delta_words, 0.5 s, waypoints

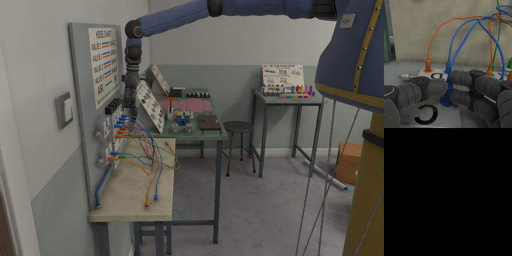R -294 365 1399, -10 100 0, 5 1 -100, 2, tips 0 -13 159, 15 11 161, -15 13 161. Base. Camera 606, 0 32 95, 100 -1 0

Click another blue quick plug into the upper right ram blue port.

R left 9 up 2 near 1 tipaway 0 close 2t500518487i500487491m500483491 B500500500
